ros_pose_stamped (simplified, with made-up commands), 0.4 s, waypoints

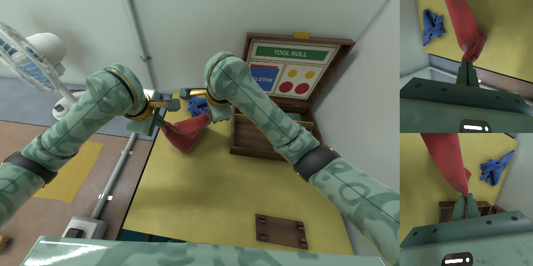R 508 -17 944, 35 9 -93, 88 30 37, 8. L 454 140 950, 38 -13 -91, -89 20 -40, 2. Base. Head 3 54. Camera 152 4 1329, 58 3 -81, 5 -100 0
right_pose: {position: {x: 0.5076, y: -0.0171, z: 0.9436}, orientation: {x: 0.573, y: 0.798, z: 0.143, w: 0.120}}
right_gripper: {position: 0.0079}
left_pose: {position: {x: 0.4537, y: 0.1396, z: 0.9504}, orientation: {x: -0.610, y: 0.765, z: -0.173, w: 0.112}}
left_gripper: {position: 0.0018}
base: {forward: 0.0000, left: 0.0000, turn_left: 0.000}
head: {pan: 0.051, tilt: 0.949}

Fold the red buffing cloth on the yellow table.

right_pose: {position: {x: 0.5227, y: -0.0234, z: 0.9768}, orientation: {x: 0.615, y: 0.749, z: 0.188, w: 0.156}}
right_gripper: {position: 0.0071}
left_pose: {position: {x: 0.4915, y: 0.1370, z: 0.9822}, orientation: {x: -0.615, y: 0.745, z: -0.217, w: 0.140}}
left_gripper: {position: 0.0004}
base: {forward: 0.0001, left: 0.0000, turn_left: 0.000}
head: {pan: 0.053, tilt: 0.949}
